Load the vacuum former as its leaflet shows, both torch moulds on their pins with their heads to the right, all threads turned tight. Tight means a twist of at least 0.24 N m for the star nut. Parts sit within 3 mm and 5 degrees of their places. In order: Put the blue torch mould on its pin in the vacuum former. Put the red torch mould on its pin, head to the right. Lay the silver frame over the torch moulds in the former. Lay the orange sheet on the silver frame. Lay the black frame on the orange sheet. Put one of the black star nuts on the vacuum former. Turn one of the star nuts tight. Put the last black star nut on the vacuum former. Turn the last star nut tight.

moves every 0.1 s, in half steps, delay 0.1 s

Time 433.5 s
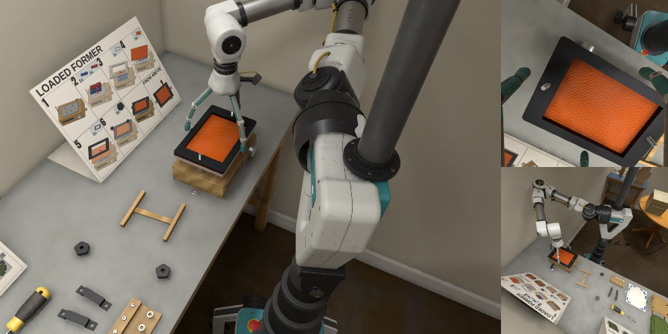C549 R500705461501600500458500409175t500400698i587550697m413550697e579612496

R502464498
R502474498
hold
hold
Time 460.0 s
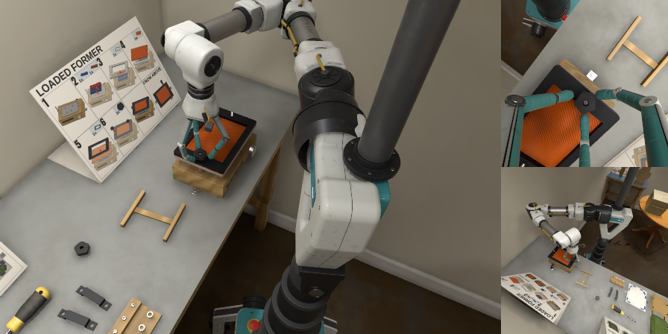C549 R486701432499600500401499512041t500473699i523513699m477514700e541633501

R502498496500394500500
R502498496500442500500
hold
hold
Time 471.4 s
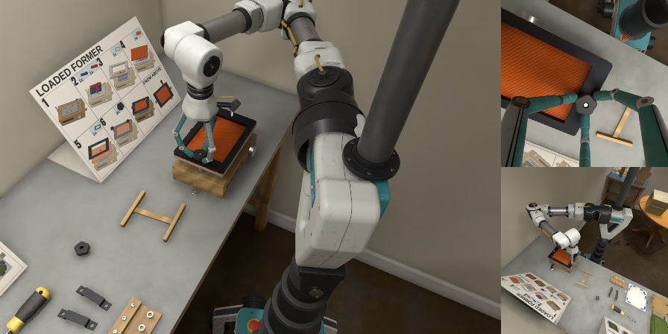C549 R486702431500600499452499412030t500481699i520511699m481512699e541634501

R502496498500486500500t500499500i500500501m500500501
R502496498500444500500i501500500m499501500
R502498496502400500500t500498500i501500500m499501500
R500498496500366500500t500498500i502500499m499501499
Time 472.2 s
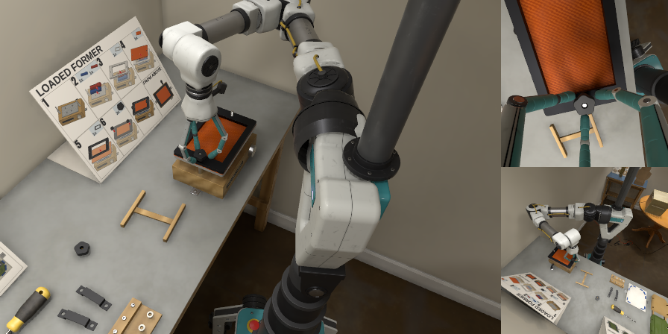C549 R486702431501600499548499412038t500476699i523513700m478514699e540634501

R502498498500346502500t500498500
R502498498500346500500m499500500e506490502
R502498498500346500500
R500496496500346500500
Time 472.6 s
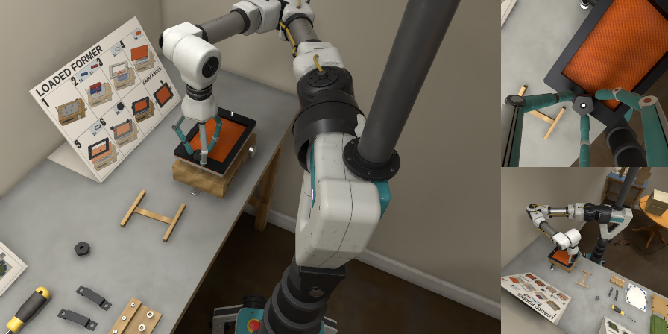C549 R486702431501600500598499482040t500474699i523513699m477514699e540634501

R502498496500346500500
R502498498500346502500
R502498498500346502500t500499501
R502498498500346500500
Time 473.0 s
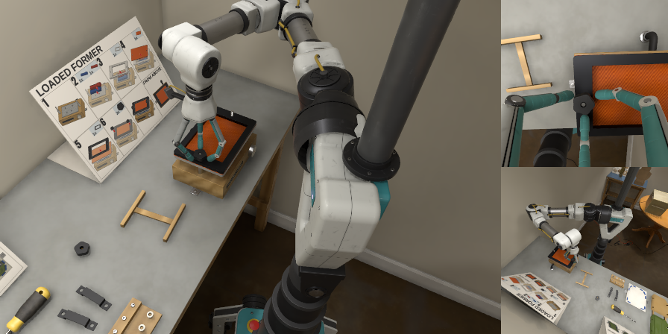C549 R486702431500600501569499572041t500474699i523513699m477514699e539634501

R502498496500346500500
R502498496500346500500
R502498498500346500500
R502496498500346500500
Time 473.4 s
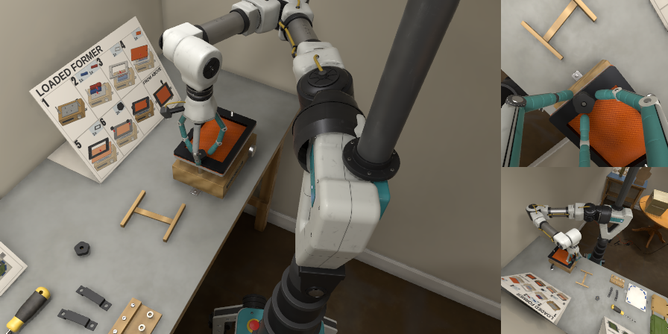C549 R486702431500600501499499600041t500473700i523513699m477514699e539634501

R502498498500346500500
R502498498500346500500
R502498498500346500500
R502496498500346500500
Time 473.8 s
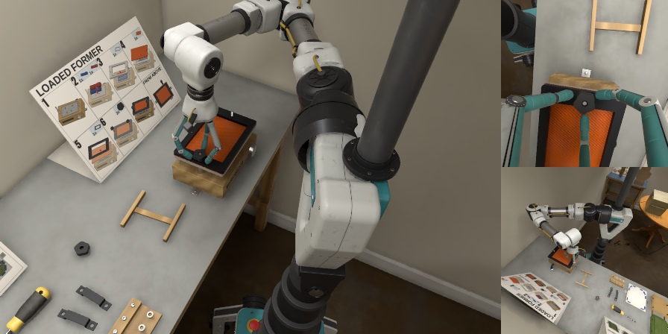C549 R486702431499600501422499562041t500473700i523513699m477514699e540634501

R502498498500346500500e514490501
R502498498500346500500
R502498498500354500500
R502498496500396500500
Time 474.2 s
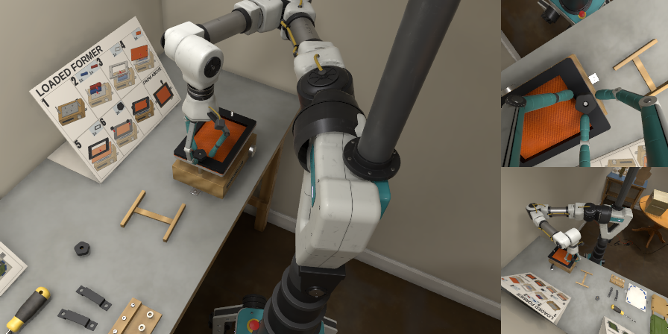C549 R486702431499600500402499479041t500473700i523513699m477514699e541634501

R500498496500442500500
hold
hold
hold
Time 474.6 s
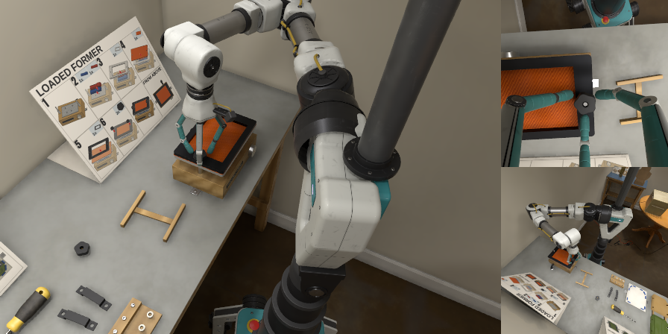C549 R486702431499600499415499447041t500473700i523513699m477514699e541634501

hold
Rt500506500i496498500m504497500
hold
Rt500506500i496498500m504497500
Rt500506500i500501500m504498500
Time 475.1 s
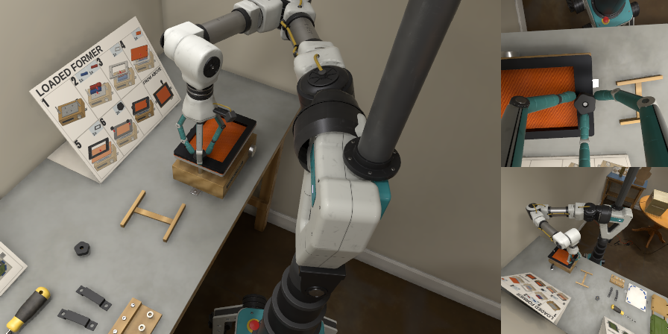C549 R486702431499600499416499446034t500478700i521512700m480511700e541634501

Rt500501500m505497500
R502498498t500509497i489494497m510494497
Rt500515494i480488493m517490493
Ri482489494
R502496498500524500500t500516495i480488493m519488493
R502496498500566500500m519488493
R502496496500606500500i480489493
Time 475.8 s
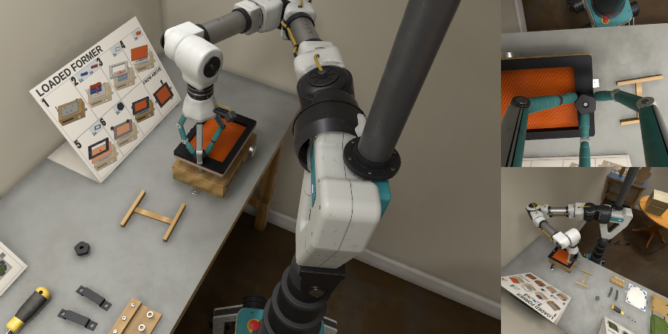C549 R486702431499600499414499449030t500480699i520511699m482511699e541634501

R502496496500628500500
R500496496500636500500
R500496498500638500500
R500496498500638500500
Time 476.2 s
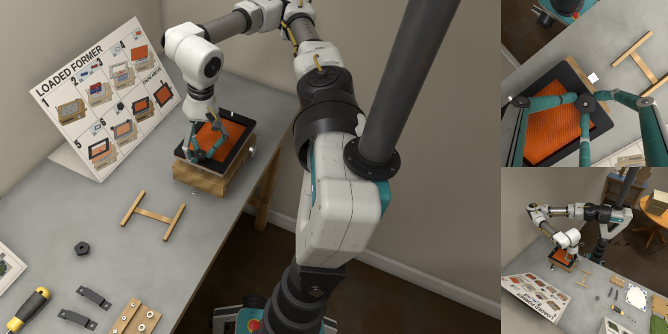C549 R486702431499600500402499521030t500480699i520511699m482511699e541634501

R500496498500640500500t500518494i477489492m520486492
R500496498502640500500t500521493i474487490m523484490
R500496498502640500500t500523492i471486489m525483489e506494504
R500496500502638500500i472486489
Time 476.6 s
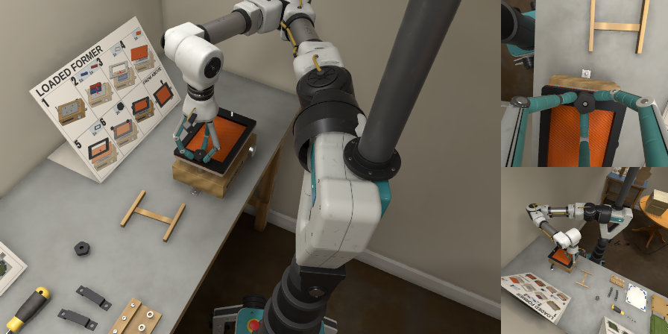C549 R486702431499600500439500579029t500480699i519511699m482510699e540635501

R500496500500640500500
R500496502500640500500m526484488
R500496502500640500500
R502496502502640500500
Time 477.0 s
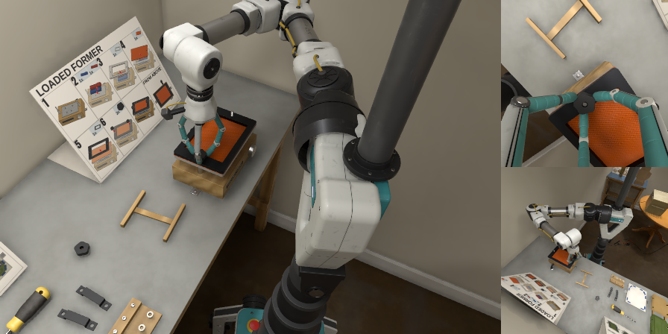C549 R486702431500600500524500597029t500479699i518511699m481509699e540634501

R502496502502640500500
R502496502502628500500i475485489m528486488
R502496502500608500500
R502496502500590500500
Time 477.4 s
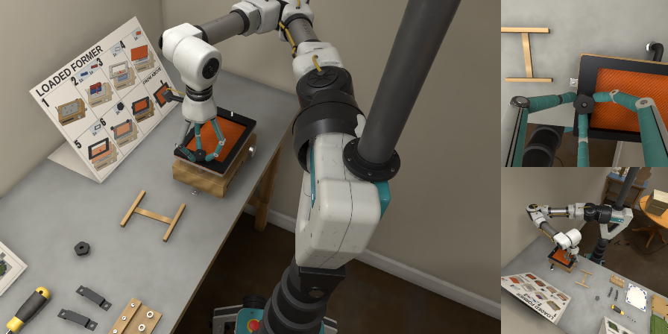C549 R486702431500600501580500560029t500479699i517511699m481508699e539635501

R502496502500578500500
R504496500500574498500i476484490e508488502
R504496500502572498500
R504496500502574500500
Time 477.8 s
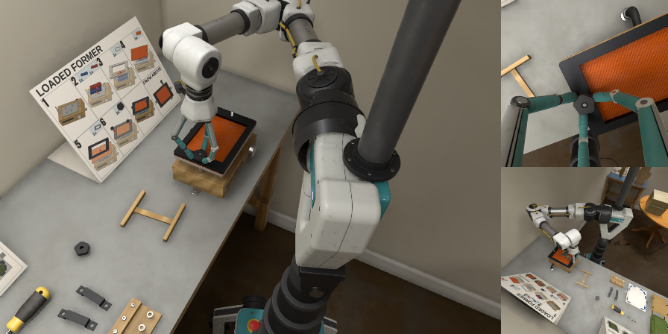C549 R486702431500600500599500516029t500480699i517511699m481509699e540634501

R504496500502574500500
R504496502500572500500
R504496502500572500500
R504496500500572500500
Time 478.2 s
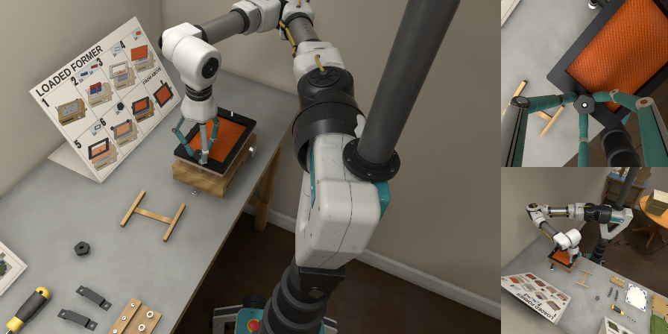C549 R486702431500600500595500469029t500480699i518511699m481510699e540634501

R504496500500574500500
R504496500500574498500
R504496500500572498500
R504496500502572498500
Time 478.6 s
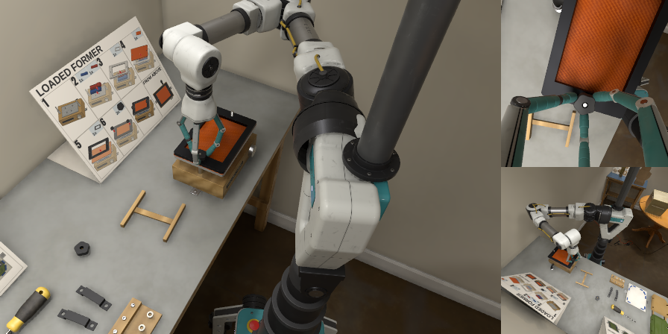C549 R486702431500600499578499437029t500480699i518511699m481510699e540634501

R504496500502572500500i475484489m528483487
R506496500502574500500
R506496500500574500500t499522493i473484489m527481488
R506496500500574500500
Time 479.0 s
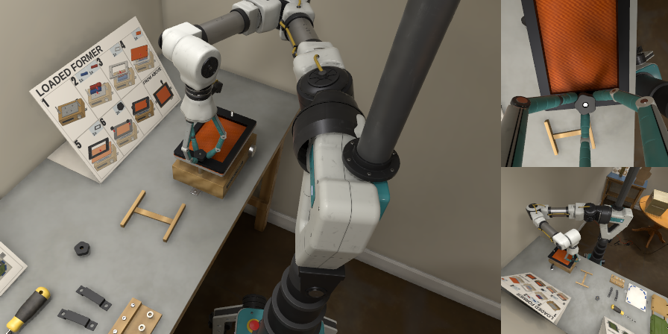C549 R486702431500600500545499411029t500481699i520510699m483512699e540634501

R506496500500572500500i472486489m525480488
R506496498500572498500
R506496498500574498500
R506496498500566498500t499521493i471488489m524478488
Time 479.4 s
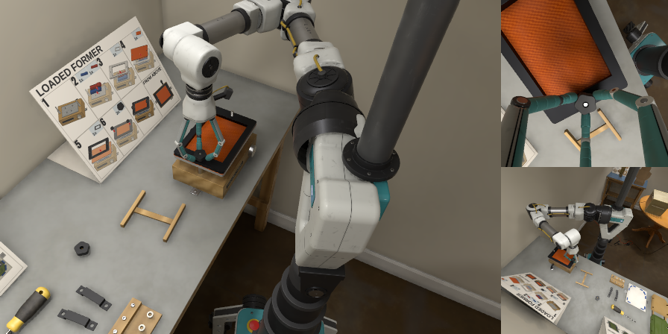C549 R486702431500600499506499400029t500481699i520509699m483512699e541634501

R506496498500550500500
R506496498500536500500i469491489m523475488
R506496498500530500500
R506496498500528500500i469492489m522474487
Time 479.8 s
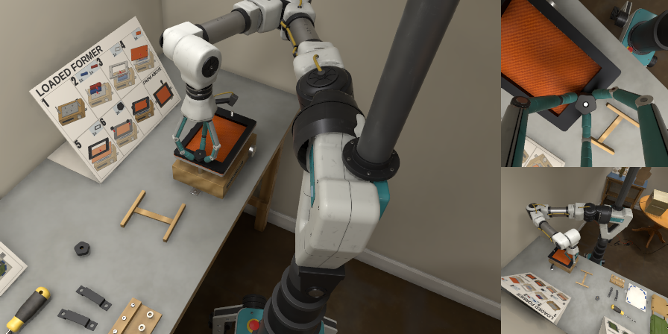C549 R486702431500600499473499404029t500480699i521508699m484513699e541634501

R506496498502526500500
R506496496502522500500i468494489m521473488
hold
R502498498500498500500i468495489m520472488
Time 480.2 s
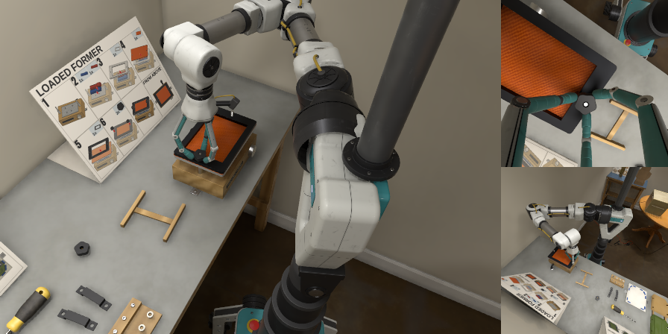C549 R486702431500600499461499408029t500480699i521508699m484513699e541634501

hold
R502498498500496500500
Ri468495489m520471487
hold
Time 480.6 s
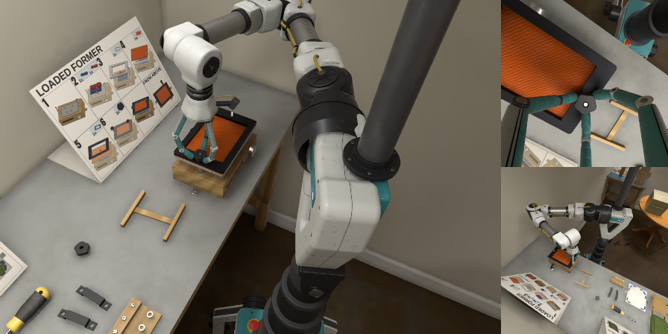C549 R486702431500600499463499407029t500480699i521509699m483512699e541634501

Rt500518494i473495491m518476489
Rt500508498i488498497m508490497
Rt500499500i501500500m500501500
Ri501501500m499500500
Rt500498500i501501500m498500500
Rt500498500i501502500m498500500
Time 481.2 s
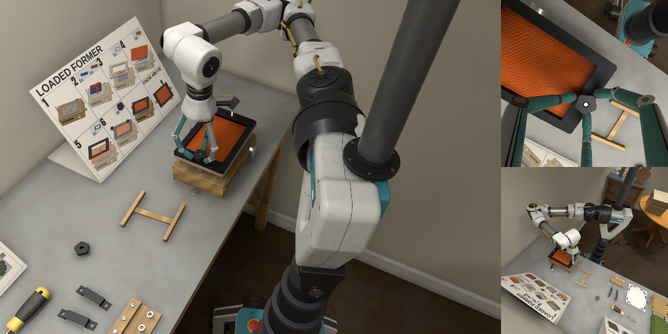C549 R486702431500600499462499407034t500478699i523510700m482514699e541634501

Rt500495500i503503500m496501500
Rt500491500i506505500m491503500
Ri504504500m492502500
hold
hold
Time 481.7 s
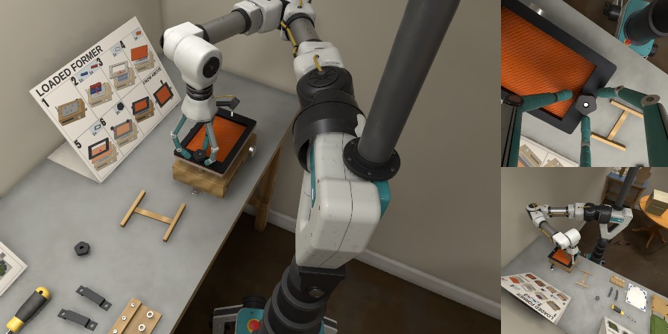C549 R486702431500600499462499408049t500470699i528515700m474517699e541634501

Rt500499500m499499500
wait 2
R502474496
R494452492500494500500
R461450476500476500500
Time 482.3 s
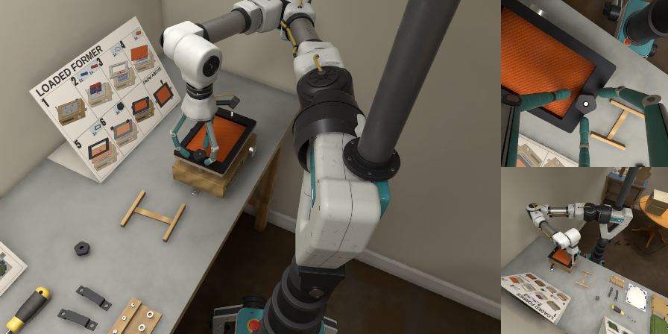C549 R486699431500600499462499407051t500468699i528515700m472516699e540634501

R421464454500454500500
R390492434500434500500
R376512421500420500500
R375528413502412502500e355538440
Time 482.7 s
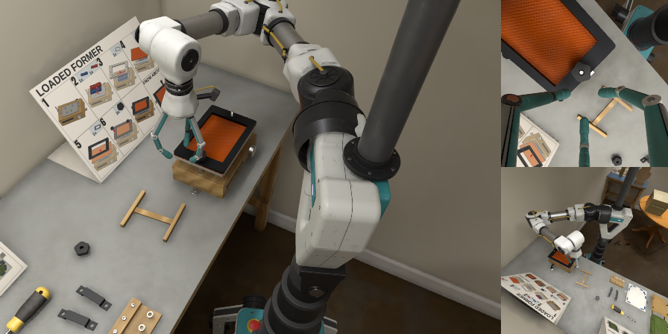C549 R470696423500600499494499400051t500468699i528515700m472516699e518640495

R377538408502410502500
R379542406500410502500
R383546404500410502500
R387550402500410504500
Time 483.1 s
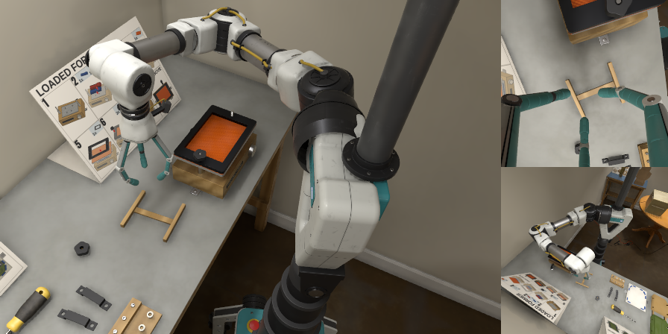C549 R450703408501600499544499410051t500468699i528515700m472516699e495646482

R390552398500410504500
R394554396500408504500
R396556393500410504500
R406556399500414504500
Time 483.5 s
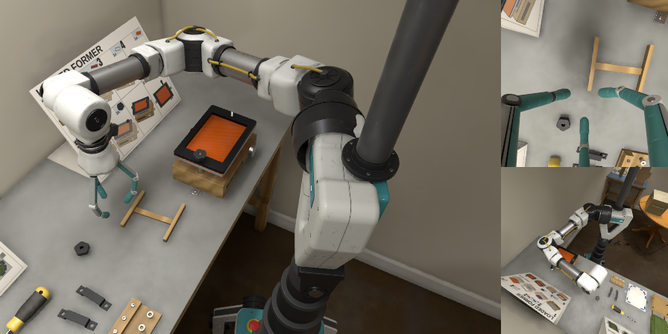C549 R431713391501600500583499445051t500468699i528515700m472516699e478650465

R419554406498422502500
R440548425498440502500
R459540448498458504500
R478526471
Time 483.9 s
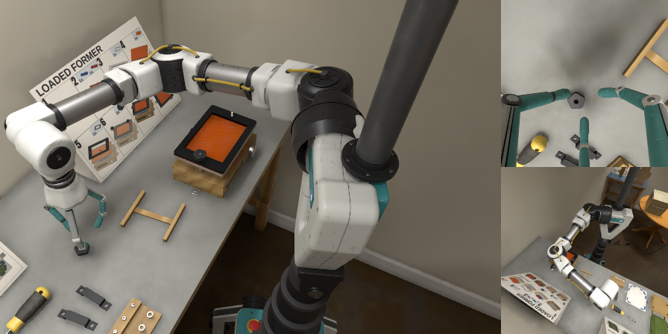C549 R420720378502600500597498477051t500468699i528515700m472516699e470652452

R491512486500490504500
hold
hold
hold
